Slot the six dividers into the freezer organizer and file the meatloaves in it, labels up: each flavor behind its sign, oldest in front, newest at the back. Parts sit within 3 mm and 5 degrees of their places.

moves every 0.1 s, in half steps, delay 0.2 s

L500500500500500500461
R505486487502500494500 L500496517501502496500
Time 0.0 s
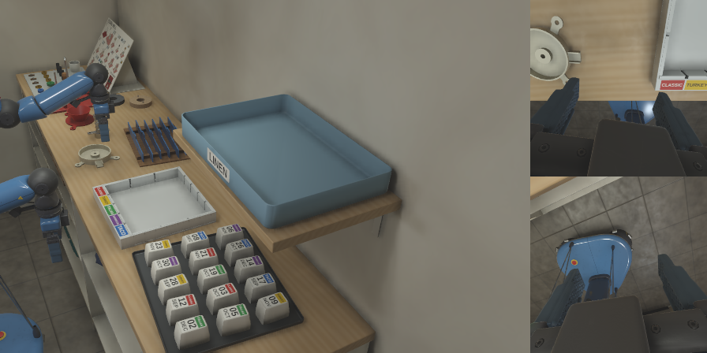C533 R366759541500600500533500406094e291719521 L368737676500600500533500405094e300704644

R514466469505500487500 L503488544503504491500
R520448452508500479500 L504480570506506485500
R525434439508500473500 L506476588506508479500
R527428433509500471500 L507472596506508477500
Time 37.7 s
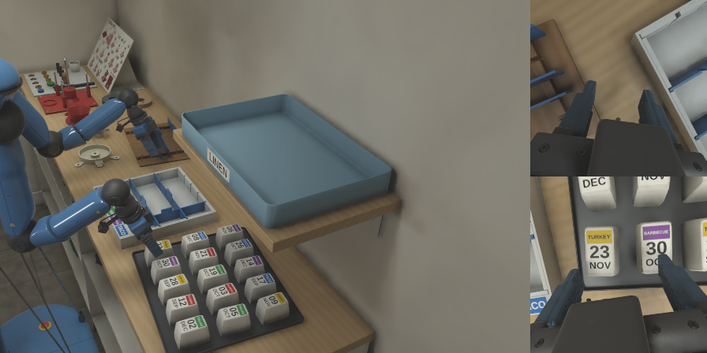C533 R433761554534592520550500413094e344748543 L412764698542591495486501401055e325739659

L470500606501468498500
L470500606500468500500
L471500604500468500500
L472500603501468498500
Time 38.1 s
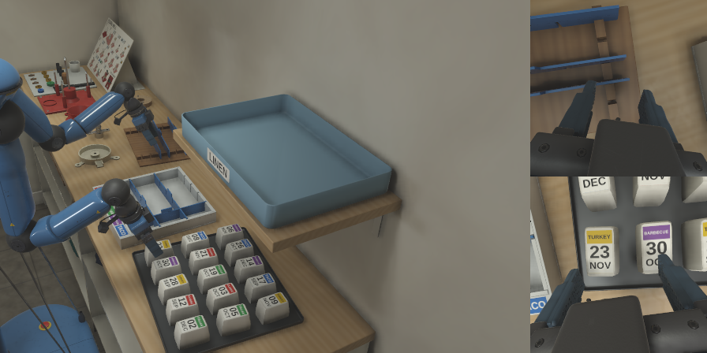C533 R433761554534592520550500413094e344748543 L405764721543590505511501401055e325737666

L474500589501472498500
L478500571500478500500
L488500539500488500500
hold
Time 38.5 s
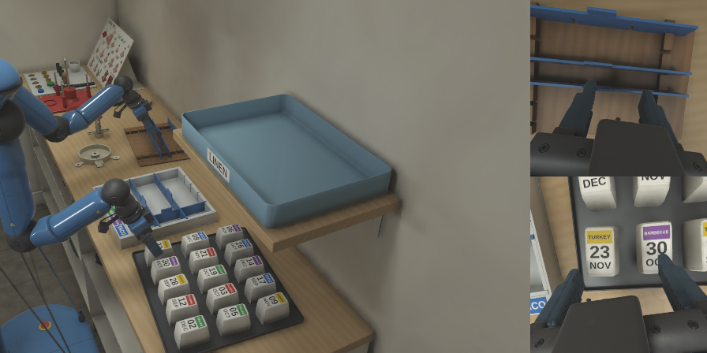C533 R433761554534592520550500413094e344748543 L399764743541590515534500406055e325732676

hold
hold
hold
L500516500
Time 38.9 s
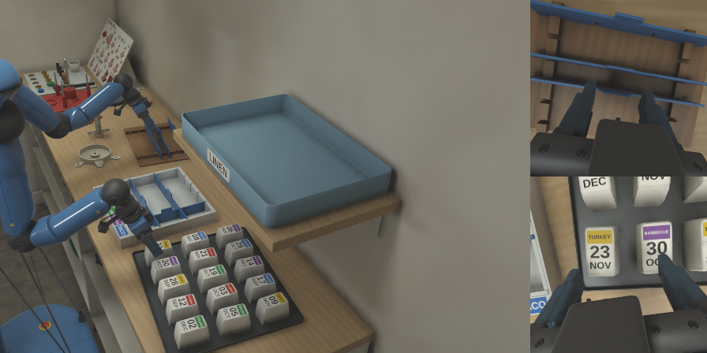C533 R433761554534592520550500413094e344748543 L397764749540590517539500408055e325731678

L500532500
L500538500
L500534500
L500520500500498500500
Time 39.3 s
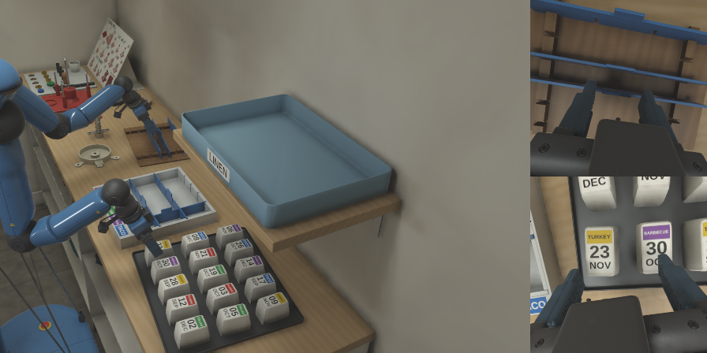C533 R432761554534592520550500413094e344748543 L398768748540590517539500408055e325731677

hold
hold
L500500500500500500492
hold
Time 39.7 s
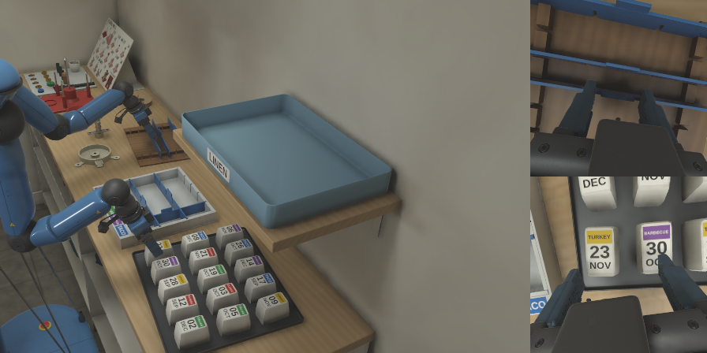C533 R433761554534592520550500413094e344748543 L398773749540590517540500408055e325732677

hold
L498498499500500500492
hold
L500500500500500500492
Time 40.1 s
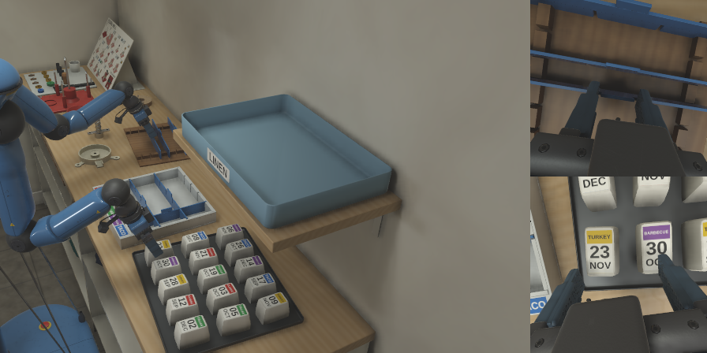C533 R433761554534592520550500413094e344748543 L398773749540590517540500408041e325732677

hold
L500498500500500500492
hold
hold
L500468500
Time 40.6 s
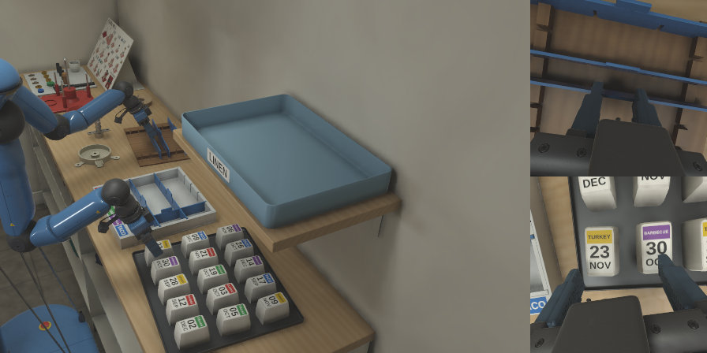C533 R433761554534592520550500413094e344748543 L398773749540590517540500408039e325732677

L499434497
L502416485500506500500
L509416466500512500500
L517446433500522500500
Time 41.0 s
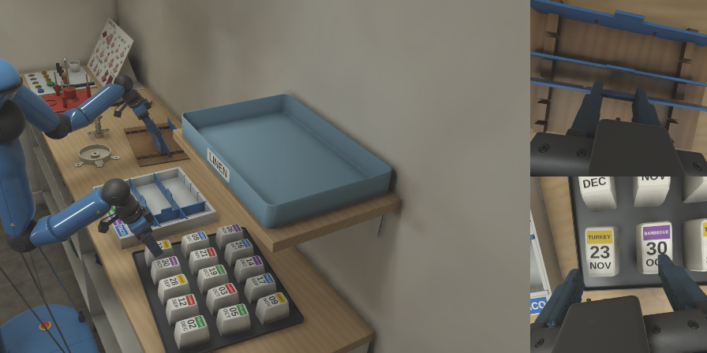C533 R433761554534592519550500413094e344748543 L398764748540590517539500408039e325731678

L526482403498534499500
L528500388497538501500
L528504386497538501500
L528504386498538499500
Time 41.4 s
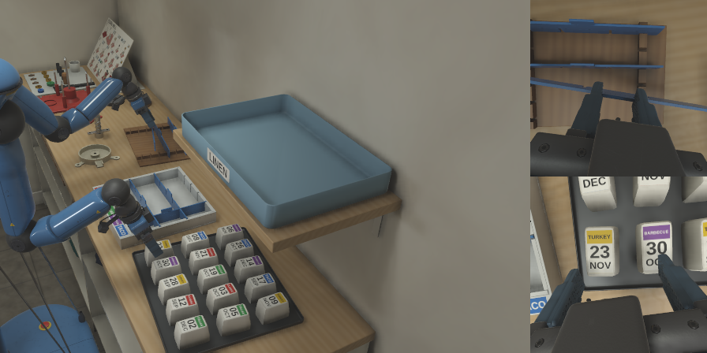C533 R433761554534592519550500413094e344748543 L402754732543590509520500402039e327733674

L527504387498538499500
L527504387497538501500
L527502387497538501500
L526502389498538499500
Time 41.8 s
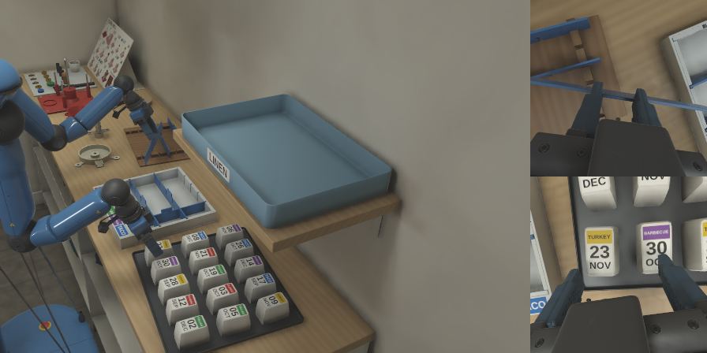C533 R433761554534592519550500413094e344748543 L408755707543590496492499400039e326737665

L526502389500538500500
L526502389499538502500
L526504389497538501500
L525502391497538501500
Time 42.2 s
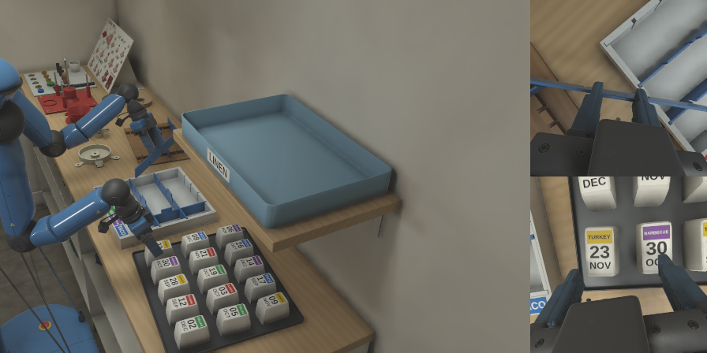C533 R433761554534592519550500413094e344748543 L413755685540590484467499406039e328738657

L523502390497538501500
L523502390498538499500
L523502390500538500500
L524500392499536502500
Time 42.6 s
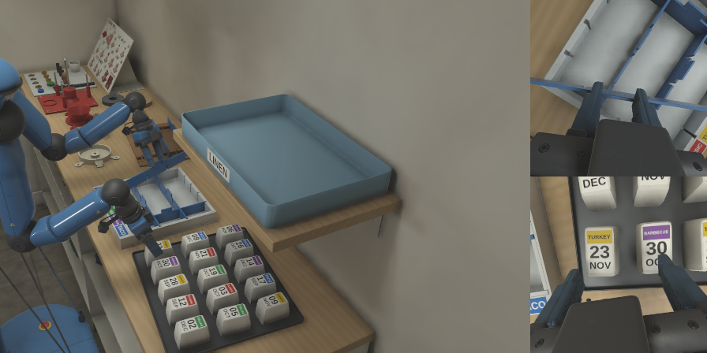C533 R433761554534592519550500413094e344748543 L419756657532590471438497422039e332738651

L523500394497536501500
L520502407498532499500
L515500425500526500500
L508500460500514500500
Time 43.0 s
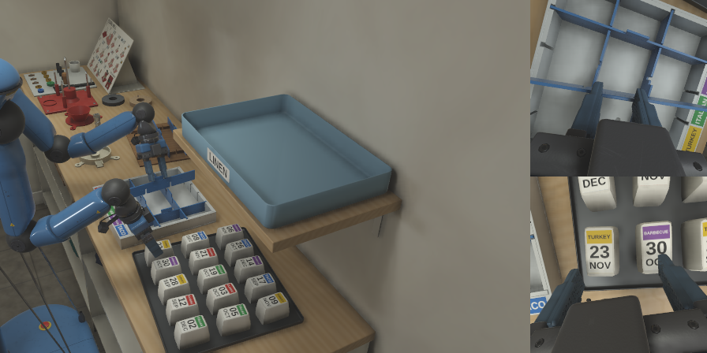C533 R433761554534592519550500413094e344748543 L424757633522590463418496442039e338736644

L502498489
hold
hold
hold
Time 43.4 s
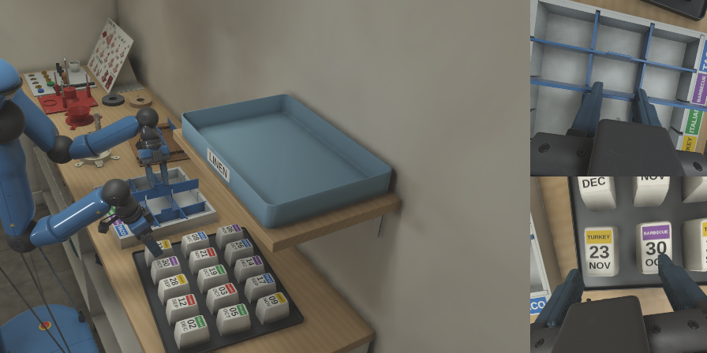C533 R433762554534592520550500413094e344748543 L426757625519590461414496450039e341734641

hold
L499514502
L498528503499502502500
L498530503
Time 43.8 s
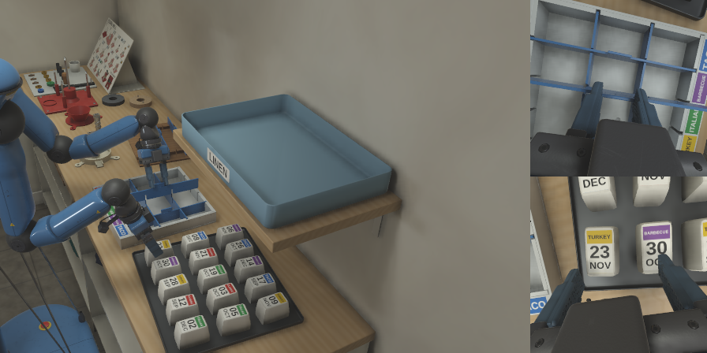C533 R433761554534592520550500413094e344748543 L426757626519590461414496450039e341734641

L501524503
L503516502
L507508504501498498500
L503508502503498495500
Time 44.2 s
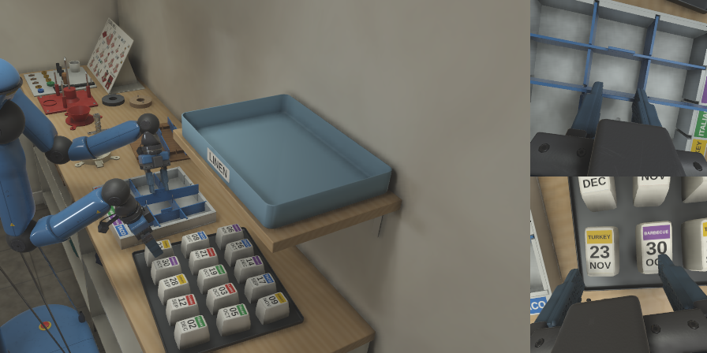C533 R433761554534592520550500413094e344748543 L426764626518590460413495451039e339735641

L499514502504498493500
L497522501
L497524501
L499516502
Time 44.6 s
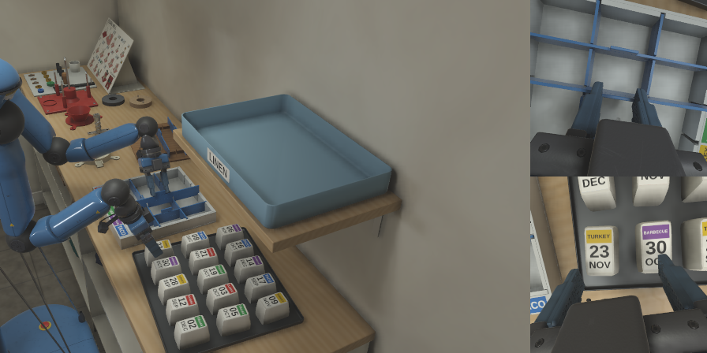C533 R432761554534592520550500413094e344748543 L426766626521590462413499450039e338736641

L499506502502500501500
hold
hold
L497518501
